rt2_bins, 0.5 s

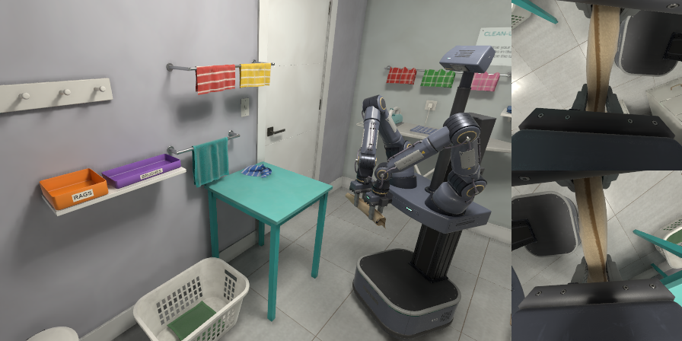R 414 -19 83, -1 0 -100, 100 -2 -1, 30. L 417 99 82, 0 0 -100, -100 2 0, 30. Base. Camera 1272 1008 796, -27 -87 -40, -96 29 1

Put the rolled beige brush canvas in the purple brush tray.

0 128 128 128 128 128 128 194 128 128 128 128 128 128 194 135 135 123
